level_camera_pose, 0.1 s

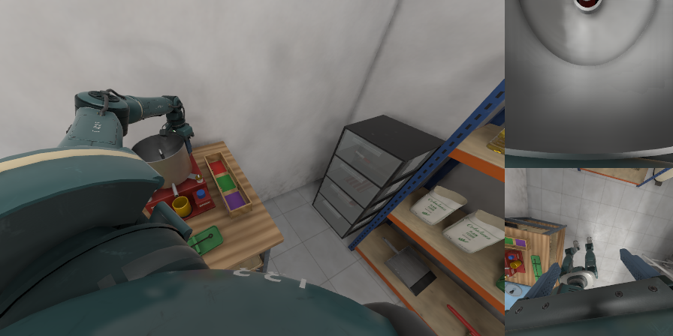R 365 35 58, 0 100 0, 77 0 -63, 110. L -308 464 631, 0 100 0, -88 0 48, 36. Base. Head 39 43. Camera 1422, 0 68 73, 100 0 0
R591509264500600500577500437110 L423616408500600500412500548036 B500500500 E500500

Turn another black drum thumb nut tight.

L423616408500600500412500547036
